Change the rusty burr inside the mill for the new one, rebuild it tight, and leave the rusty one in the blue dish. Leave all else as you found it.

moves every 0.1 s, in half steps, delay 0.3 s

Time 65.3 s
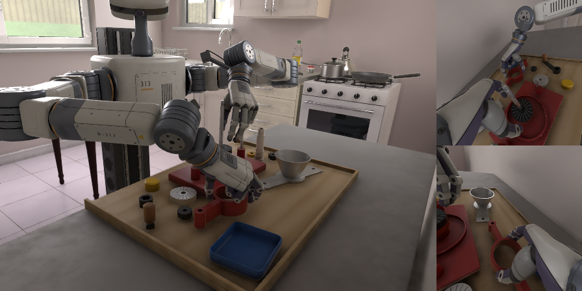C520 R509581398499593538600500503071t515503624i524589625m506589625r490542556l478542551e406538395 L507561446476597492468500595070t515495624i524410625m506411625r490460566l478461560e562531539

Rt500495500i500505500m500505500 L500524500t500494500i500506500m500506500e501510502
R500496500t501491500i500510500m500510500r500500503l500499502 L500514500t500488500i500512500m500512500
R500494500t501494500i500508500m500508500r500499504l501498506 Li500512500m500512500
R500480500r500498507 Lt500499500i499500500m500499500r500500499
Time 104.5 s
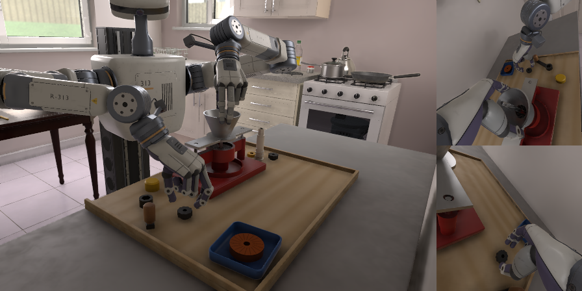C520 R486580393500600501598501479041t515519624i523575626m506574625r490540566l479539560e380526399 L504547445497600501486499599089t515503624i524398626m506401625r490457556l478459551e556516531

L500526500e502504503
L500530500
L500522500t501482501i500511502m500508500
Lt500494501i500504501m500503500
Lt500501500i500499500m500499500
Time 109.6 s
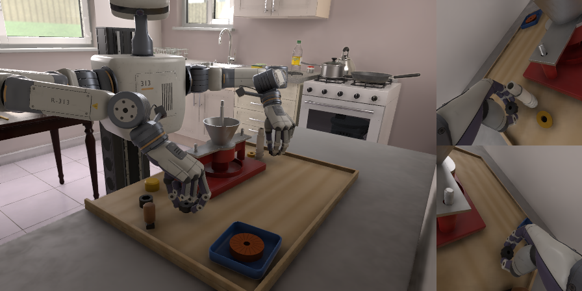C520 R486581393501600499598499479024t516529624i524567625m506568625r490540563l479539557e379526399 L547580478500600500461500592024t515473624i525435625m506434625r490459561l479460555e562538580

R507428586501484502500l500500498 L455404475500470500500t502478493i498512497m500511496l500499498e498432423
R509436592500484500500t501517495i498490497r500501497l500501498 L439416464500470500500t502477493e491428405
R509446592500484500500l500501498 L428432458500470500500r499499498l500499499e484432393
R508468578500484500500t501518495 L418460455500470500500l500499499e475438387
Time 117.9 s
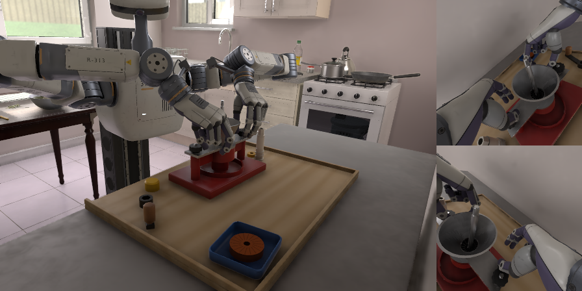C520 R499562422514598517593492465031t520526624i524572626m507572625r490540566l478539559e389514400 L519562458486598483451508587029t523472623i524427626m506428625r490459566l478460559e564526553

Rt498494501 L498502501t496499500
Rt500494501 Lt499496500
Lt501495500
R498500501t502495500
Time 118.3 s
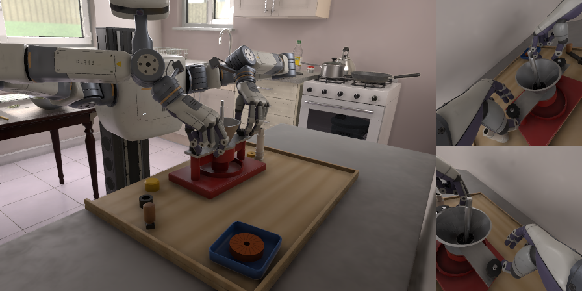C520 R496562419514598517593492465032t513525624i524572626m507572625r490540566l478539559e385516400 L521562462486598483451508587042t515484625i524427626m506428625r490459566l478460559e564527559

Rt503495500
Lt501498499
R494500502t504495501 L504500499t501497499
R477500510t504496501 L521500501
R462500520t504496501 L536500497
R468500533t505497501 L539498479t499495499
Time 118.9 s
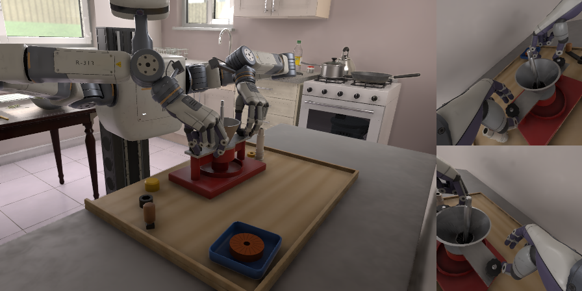C520 R496562419514598517593492465035t512522624i524572626m507572625r490540566l478539559e385516400 L520562462486598483451508587038t515480625i524427626m506428625r490459566l478460559e564527559

R486500547t506497501 L532500460t499492499
R510502551t505500500 L515500442t500490499
R531502542t503502500e542474498 L494502438t504486499
R548502516t499503499 L461502457t505492500
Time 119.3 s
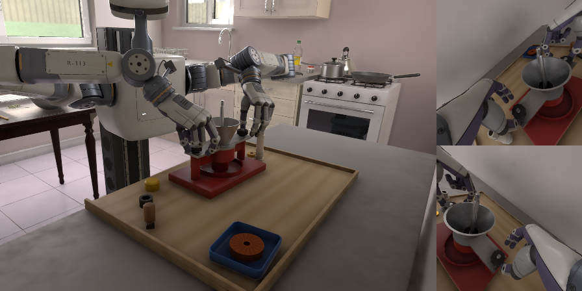C520 R490562422514598517593492465039t513518625i524572626m507572625r490540566l478539559e380518401 L525562461486598484451507587043t514485625i524427626m506428625r490459566l478460559e564528561

R557498485t498503499 L443500492t502500501
R546500458t497503500 L442498530t500504501e498488494
R522500441t498501500 L463498553e501486527
R486500440 L493500559t500503500
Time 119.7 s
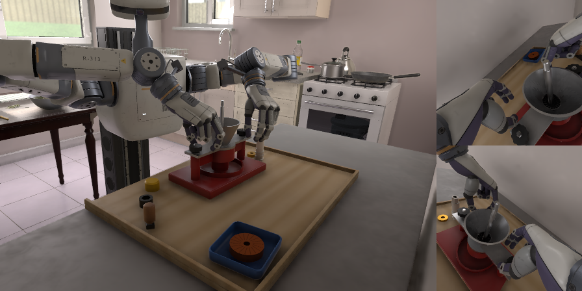C520 R495563430514598517593492465038t518519625i524572626m507572625r490540566l478539559e387514400 L525563451486598484451507587032t515474624i524427626m506428625r490459566l478460559e564527551

R455500456 L518500552501500502500
R435500485 L522500531507502509500
R437500517e437510511 L512500511510494515500
R458500541 L503502500507460512500
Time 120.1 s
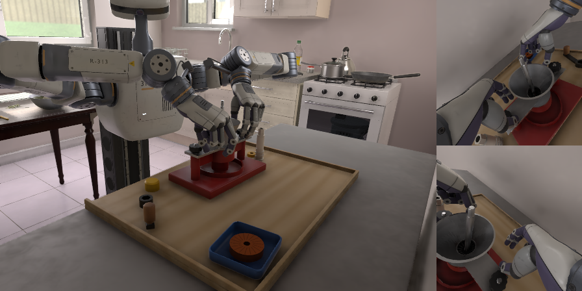C520 R500563420514598517593493465036t515521625i524572626m507572625r490540566l478539559e390515400 L517562459486598483451508587035t515478624i524427626m506428625r490459566l478460559e563525554

R484500551 L498502501504426505500
R499500537504500505500 L497500502500408500500e482452412
R501500514508500507500 L496498501500404500500
R500502500509500508500 L494498499500402500500e462438395
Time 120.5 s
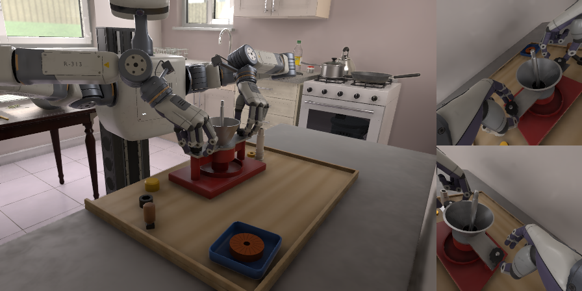C520 R489563422515598517593492465036t515521624i524572626m507572625r490540566l478539559e378518401 L520562463480597486443500582036t515479624i524427626m506428625r490459566l478460559e564526558

R500502497509492508500t500505500i500494500m500495500 L494500499502404499500t500495500i500506500m500505500e446416403
R500500497505462506500 L497500500500412497500e432400421
R502500499502432503500t500505500i500493500m500495500e518548484 L497498500500422497500t500495500i500506500m500505500e429402439
R504500499500430500500t500505500i500495500m500495500e524560481 L497498500502440499500t500496500i500505500e442426456
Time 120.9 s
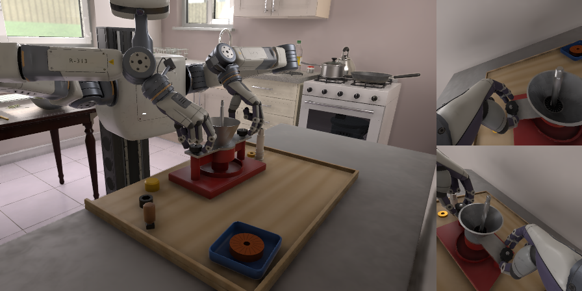C520 R488563426511597520593497464036t515521624i524572626m507572625r490540566l478539559e380517401 L519563463491597477405499532036t515479624i524427626m506428625r490459566l478460559e559517540

R503502500500458497500t500502500i499498500m500499500 L499498498502466499500t500501500i500502500m500501500
R500500500499500498500t501512497i499494498m500495498r500500499l501500499 L501500502500504500500t501489497i499507498m500506498r500500499l501500499e491480507
R496500501498548501500t501525492i498488496m499490496r500500497l501500497 L502500503500548500500t503476492i498513495m500512495r500500497l501500498e517494548
R496500501498578501500t501527491i498487496m499488495 L504500502500580500500t504467487i497517494m499516493l501500497
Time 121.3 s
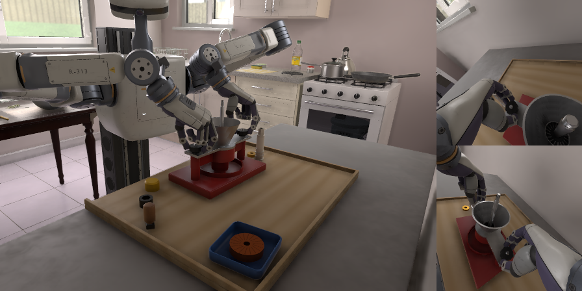C520 R488563426500597524600500498026t515525625i524566626m507567626r490540566l478539559e384523398 L519562463505597476402500479027t515474625i524433626m506432626r490459566l478460559e547499528

R497500502500592500500t502523492m499489495r500500497 L503498500500592500500r500500497
R498500501500594500500t504521493r500500497l500500498 L504498499500594500500t500468487i497517494r500500497l500500498
R498500501502598499500t506521493l500500498e542446508 L503498498500598500500l500500498
R497500502500604500500m500489496r500500497l500501498 L503498498498604501500t497469487m501512495r500500497l500500498
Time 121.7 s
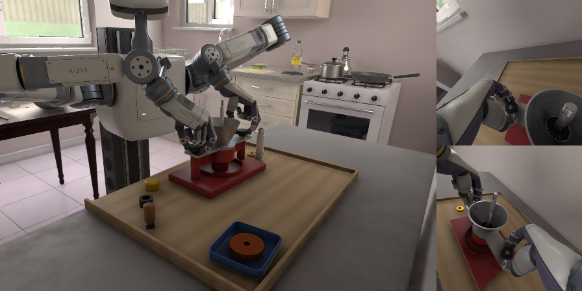C520 R488563426505597523597500477023t513528624i524565626m506566625r490540564l479539557e382522399 L519563463499597476400500502023t518472624i524435625m506435624r490460564l479460557e549498534

R497500502500608500500t508523492i497487496r500500497l501501498 L502498496498608501500
R497500502500606500500t509526491i497485495m500487495l500501498e612436519 L502498496498606501500t495469487r500499497l501499498
R497500502500598500500t511529489i497484494m500485494r500501497l500501498 L500498497500596500500t492470488m501512496l500499498
R496500501500568500500t513530488m499484493l500501498 L502496499500566500500
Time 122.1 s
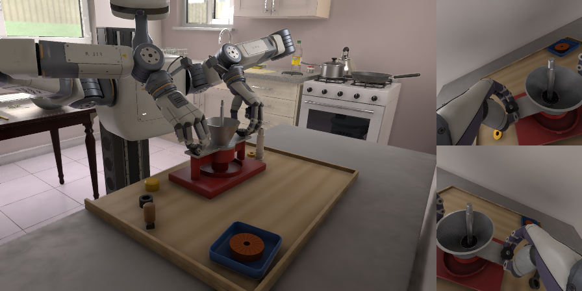C520 R488563427518597515564500423022t511528624i525565626m506566625r490540561l479540555e388513401 L520563463485597482422500562021t521472624i523434625m504436624r490460561l479460555e558508554

Rt513528489m499486494 L501496502498534501500t488472488i499515495r500499498l500499498
R503500500500508500500t515525491i496485494m499489495r499501499l500501499 Lt486473489i499513496
Rt515523492i496486495m500492497 Lt486476490i499510497m500513495
Rt516520494i496487496m500494498r499501499 Lt486479492i498508498m500511496r499499499
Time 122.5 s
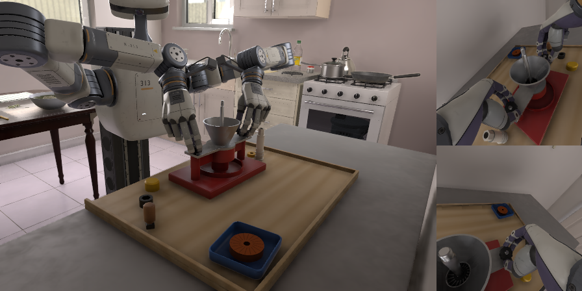C520 R488563427524597501506500400020t508530623i525565626m506564624r490541557l479541552e408503404 L519563463477597494473500596019t525470624i523437625m506435624r490459558l479459553e562518564

Rr500502499 L510498503t486483493i499505498m500510496
Rt516519494i496486495m500495498 Lt487485494i499504499m500509497
Rt516518494i496487495 Lt488487495i499503499m500508497
Rt516518495i497487496 Lm500510496
R506500501502506499500t510511498i498492498m500497499 L512498503503502500500t492492497i500502499m500506498
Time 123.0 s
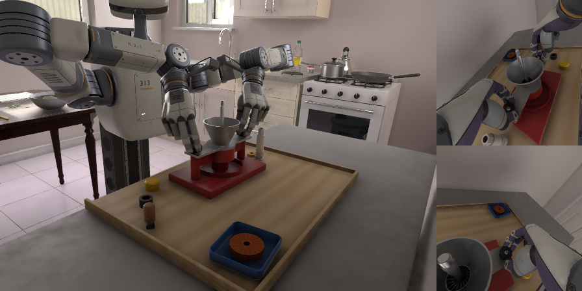C520 R487563427524597500503499400020t509529623i525566626m505563624r490543556l478542551e409503405 L518563462477597494477501597018t521469624i524439624m507433625r490458556l478458551e562519565

R506500501502512499500t502502500i500498500m500499500 L512500503503508500500t499498500i500501500m500501500
R507500502502516499500t500499500i500501500m500502500 L511500501503512500500t500501500i500499500m500498500
Rt500497500i500504500m500505501 L510500503500510500500t499503500i500497500m500496500
R507502502501490502500t502494500i500506500m500508501r500499501l500499501 L508500504500490500500t497506500i500494500m500494500r500501501l500501501
R506502498501454502500t505494501m501508501r500499502l500500503e449516487 L504502505503454500500t494506500i499493500m500497500r500503503l500501504e492474496
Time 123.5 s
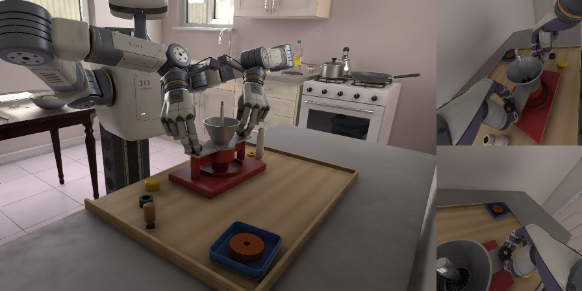C520 R487563426524597499499499400022t509528623i525567626m505563624r490543556l478542551e410502405 L519562463476597495481501598021t522470624i524437625m507432626r490458556l478458551e562519565

R503502495503424500500t505496500i499502499m501507500r500498506l500499504 L501502504503424500500t493505500i499494500r500502506l500501503
R499498493502404499500t504499500m501503500r500499504l501498506 L497500502503404500500t495502500i499496500m499501500l501501506
R499498493502394499500t502501500m500499500r500498506e385562481 L497498502500394500500i500499500
R502500493500392500500r500499505l500499502 L498500501500392500500i500501500r500500502l501501504
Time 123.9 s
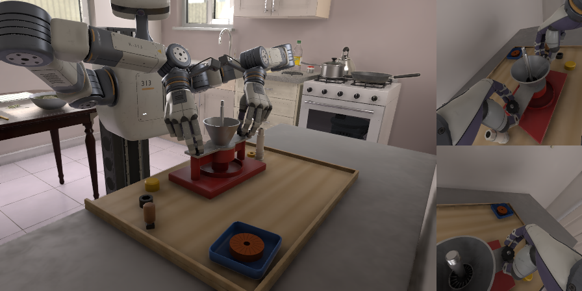C520 R489563427523597503514500401035t511522624i525572626m506572625r490542557l478542553e408503404 L521563463477597492465500594034t519477624i524429625m507427626r490460558l478459553e562518565

R503500495500398497500l500500502 L497500502500398497500r500500502l500500502
R503500498500402497500t501503500i500497500m500496500l500499502 L496500501502402499500t500495500i500504500m500505500r500500503l500501502
R505498496500404497500t501504500i500491500m500495500r500500501 L496500501502406499500i500504500
R506498498502406499500i500496500 L497502500503408500500i500504500m500506500e446460403
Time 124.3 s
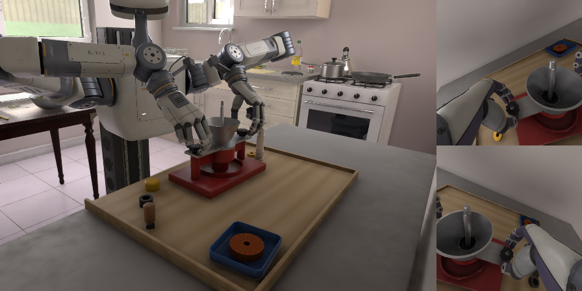C520 R488563426515597518574501433035t514522624i524572625m506572625r490540564l478540558e388514400 L520562463487597478413499550035t515478624i524428625m506428626r490460563l479461558e558508553

R506498498503418498500t500503500i500496500m500495500e517546486 L497502500502418499500t501501500i500504500m500505500
R504498499500450497500t500501500i499500500m500499500 L499500498502450499500i500504500
Rt501515497i499494499m500494498r500500498l501501498 L500502500503492500500t501497499i499500500m500501499
Rt502524493i499489497m500491496r500500497 L504502502501550502500t501484497i499504499m500506497r500499499l501499498
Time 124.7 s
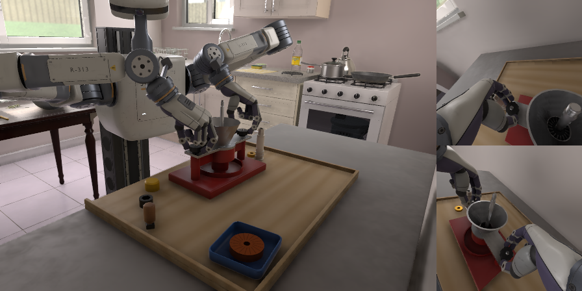C520 R489563426501597524600501490028t515524624i524567625m506567625r490540566l478539560e383522399 L520562463502597475401499489028t514476625i524432625m506434626r490460565l478461560e550500533

R501500502t502520495i499491498m500493497l501501497 L504502502501592502500t502474493i499509497m500511495r500500497e548522590
Rt502521494i499490497m500492497r500500497 L506500501500614500500t502469489i499514496m500515494l501499497
Rt503522493i498489497r500500497l501500498 L506498498500618500500t500467487i498514495m500515494r500500497
Rt503526491i498487496m499490496l500500498 L504498499500616500500t496469487r500500497l501500498e547564624
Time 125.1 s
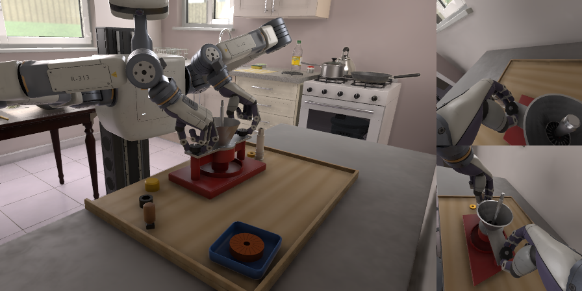C520 R489563426499597524600500505024t515526624i524566625m506565624r490540564l479540558e385526398 L520563463501597476400499495025t516475624i523434625m506436625r490460565l479461559e548499530

Rt504530489i498486495m499489495r500500497l500500498 L504498499498614501500t492469487l500500498
Rt504531488i498485495l500500498 L503498500498606501500t487471488r500500497l500500498
Rm500489495r500501497l500501498 L502496499498600501500e516548559
Rl500501498 L504496502498574501500t490473489r500499497l500499498
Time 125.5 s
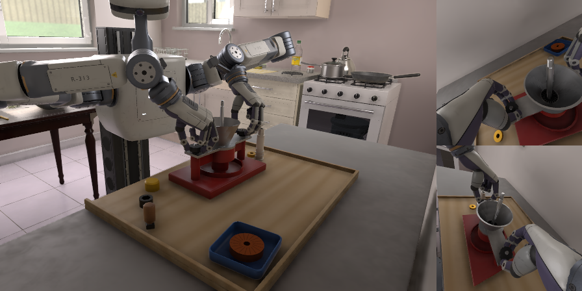C520 R489563426499597524600500505023t515526624i523565625m506564624r490540561l479540555e385526398 L520563463484597483425499567019t528471623i523436624m506438624r490460561l479460556e558508553

R501500502500500500500 L507496505497540502500t490476490i500511496l500499498
Rm499488495r500501498l500501498 Lt489478491i500510497m500513495r500499498l500499498
Lt487481492i499509497m500512495r500499498l500499498
Rt504528489m499489495r499501499 Lt486483494i499508498m500511496
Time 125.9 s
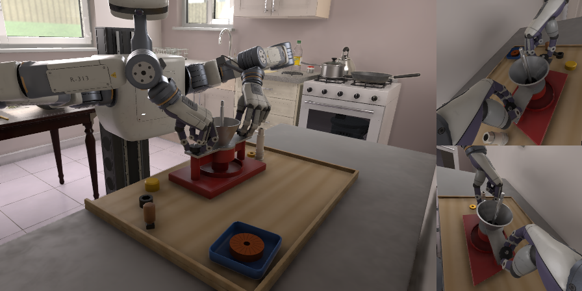C520 R488563426499597524600500505022t515527624i524565625m506564624r490541558l478541553e385526398 L520563462478597494474500596014t531466622i522437624m506437624r490459558l478460554e562517564

Lt485485495i499507498m500510496r500499499
Rt504527490i498485495r499502499 Lt485486495i499506498r500498499
Lt484488496m501509497
Rt504529489 Lt484489496i499505498m501508497
L507496505501504502500t493492498i499504499m501506498
L505498503501510502500t499496499i500502499m500503499
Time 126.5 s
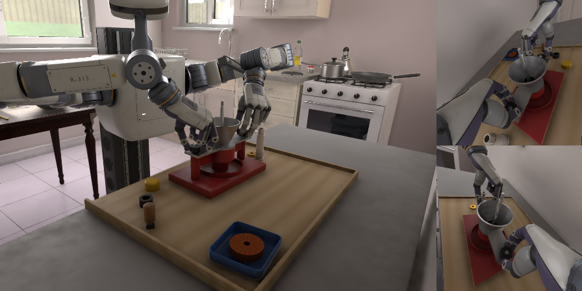C520 R488563426499597524600500505022t515527624i524565625m505564624r490542556l478542551e385527398 L520563462477597493476501597015t532467622i524437624m505437624r490458556l478458551e562518565

R504498502 L504498502501514502500t503499500i500501500m499500500r500501500
Lt502502500i500498500m499498500
L502498503501498502500t500505500i500496500m500495500r500501501
L501498504501464502500t492509501i499494500m501493500r500501502l501501504
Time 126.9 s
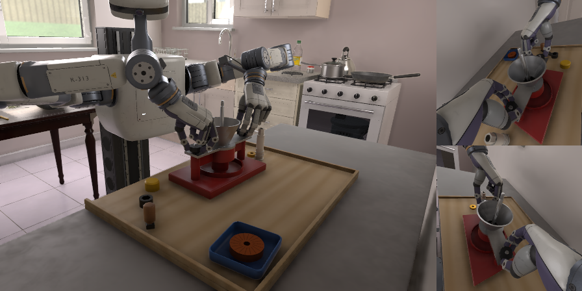C520 R488563426499597524600500505022t515527624i524565625m505564624r490543556l478542551e385527398 L520563463477597494479501598019t530469623i524435625m506435625r490457556l478458551e562519565

L498500507501432502500t487508501i499494500r500502506l500501503
L495500507500410500500t485498501i500498500m501504500r500502510l501502508e494476457
L495500504500398500500t490496500i500499500m501504500e492474425
L497500500500404500500t495495500i500499500m501505500
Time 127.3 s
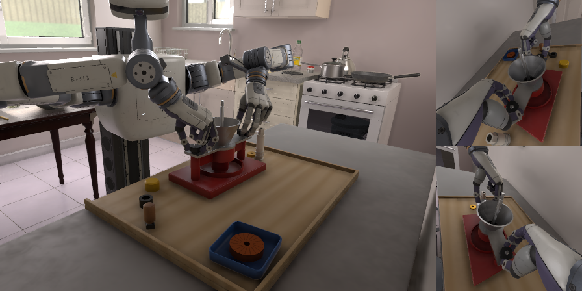C520 R489563426499597524600500505023t515527624i524565625m505564624r490543556l478542551e385527398 L521562463477597494475500597028t530473623i524430625m505431625r490458557l478459552e562519565

L499498498499440498500t498496500m500499500l500500501
L502500499500492500500t501491498i500504500m500504499r500500499l500500499
Rt505528490m500490497 L503502500501550502500t503478493i499511498m499510496r500500497l500500497
L504502499501588502500t504468487i499516496m499516493
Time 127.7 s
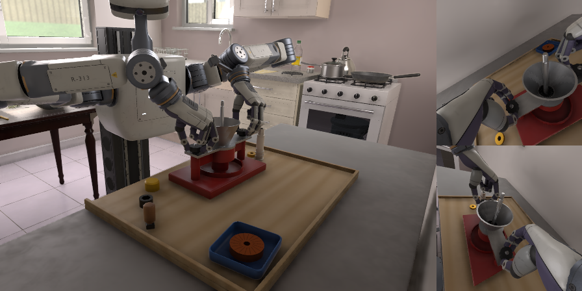C520 R489563426499597524600500505022t514527624i524565625m505564624r490543556l478542551e385526398 L520562464484597481422500563029t515474624i523427625m506432625r490460566l479461560e560513554

Rt505529489i498485495m500490496 L505500496500602500500r500500497l501500497e515550570
L503500495498596501500t499470488i499513497m500515495r500500497l501499497
Rt505528490i498486495m500491496 L501498494497564500500t494470488
Lr500500497l500500498
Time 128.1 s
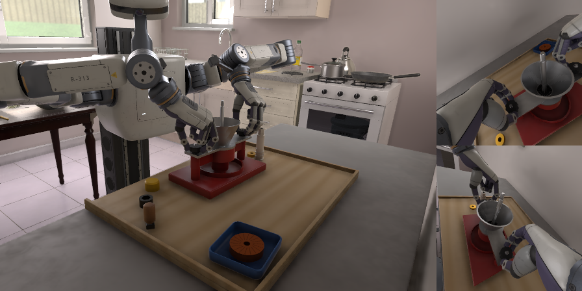C520 R489563426499597524600500505023t515527624i523565625m505564625r490543556l478542551e385526398 L520563464481597486437499577023t519470624i523431624m505434624r491460564l479461557e562517559

Lt490470487r500500497l500500498
Rt505527490i498487495m500492496 L503498500
Lt488470487r499499497l500499498
hold
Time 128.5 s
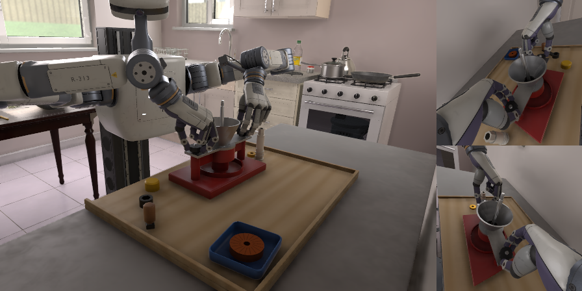C520 R489563426499597524600500505023t515526624i523565625m506564624r490543556l478542551e385527398 L520563463477597494476500597020t524469624i524433624m504435624r491460561l479460555e563522565

Rt505529489i498485495m500490496 Lt486470486i498510497m502514495
Rt505530489i498484495 Lt486470486r500499499l500499499
hold
Rt503516496i499492498m500495498 Lt493485495i500505499m501508498
Rt500499500i500500499m499500500 L503498500t501500500i501500500m499501500r500501500l500501501
Rt500498500i500502500m500502500 L503498500501502502500t501502500i500498500m499498500
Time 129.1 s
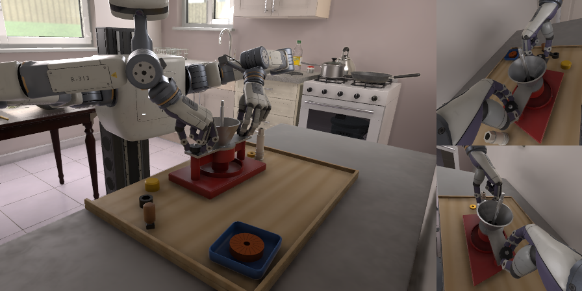C520 R489563426499597524600500505023t515527624i523565625m506564624r490543556l478542551e385527398 L520562463477597494476501597021t523470624i523433624m505435624r490459557l478459552e563523565

R501498502t500497500i500504500m500504500 Lt500503500i500496500m499496500
R500496500t500493499i500509500m500509500r500499502l500499501 L501498502t496510500i500491500m500491500r500500502l500500502
R500494500t501493500i500507501m500508501r501496503l501497503 L501496502t493511500i500490500m501491500r500500504
R500488500t501495500m500506501r500499505l501498505 L500488500t493507500i500496500m502495500r500501504l501501505
R500478500t500499501r500499504 L500478500t495502500i500501500r500500506
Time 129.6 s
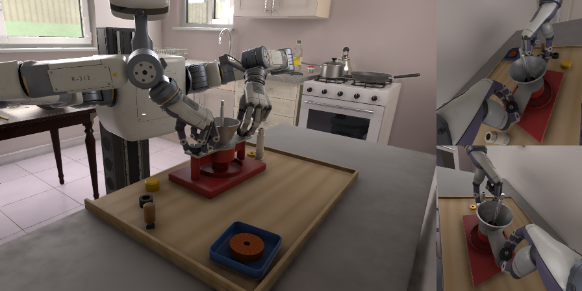C520 R489563426499597524600500505028t514523624i523567625m506566624r490543556l478542551e385527398 L520562463476597494476500597026t525473624i524431625m504433625r490460557l478459552e563522565

R493468495497502500500t500502500r500500507l500500502 L508468507501498494500t496495500i500504501m502504501r500500506l501501505
R480458485493506501500r500499505l500500502 L522462518504494486500i500504501
R460470468488508502500t500502500 L542466533507492479500i500504500e491474527
R436496448486508501500r500500502 L561480548507490477500t500496499i500502499m500502499e490484546
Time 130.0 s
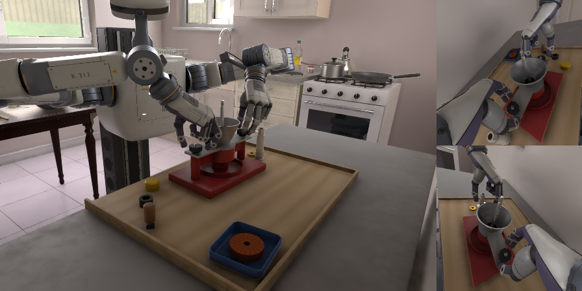C520 R489560426499597524600500505042t515517624i523574626m506574625r490541560l479539555e385526398 L520560463476597494476500597043t517482624i524424625m505425625r490461562l479460556e563522565

R422532437486508501500r500500501l501500502 L563500547507490477500t501490498i499505499m500505498r500499498l500500498
R419556434486508501500 L546518535507490477500t501500500i500501500m500501500r500499500l500501500
R425574437486508501500 L525524519506492482500t500502501l500500501
R434582443486508501500l500500501 L509520505r500500501l500500501
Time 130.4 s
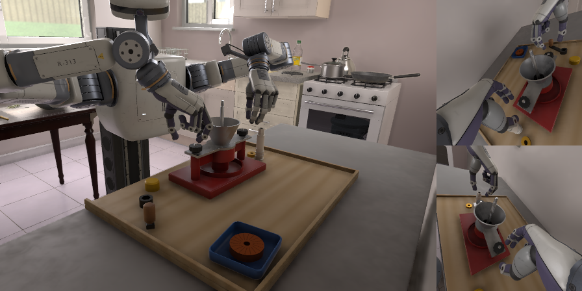C520 R482555420500598517600500501040t515519624i523574626m506574625r490540565l478539557e378525399 L528554469488599497472500596033t515477624i524428625m507429626r490460566l479461559e561518570

R449580459486510501500l500500501 L503512500
R469568476486508501500
R484550490488506502500
R495528497493504501500
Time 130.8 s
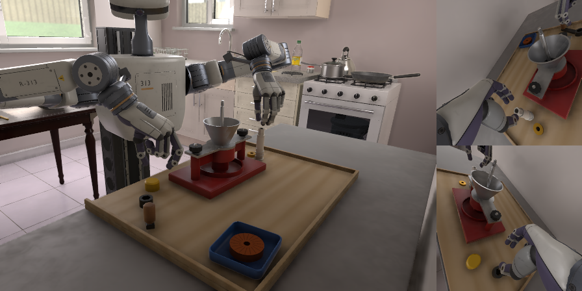C520 R467568407500600508600500495040t515519624i523574626m506574625r490540566l479539559e362533404 L535557474500600500466500594031t515476624i524430625m507430625r490459566l479461560e561518574

R499512498
R500504500
hold
hold
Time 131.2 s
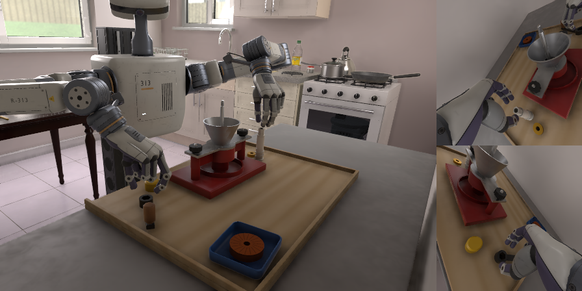C520 R463579404500600500600500490040t515519624i523574626m506574625r490540566l479539559e357537407 L535558474500600500467500594032t515476625i524429625m507430626r490459566l479461560e561519573

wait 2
L500510503
L499520506500500497500
L499532506
L500536503
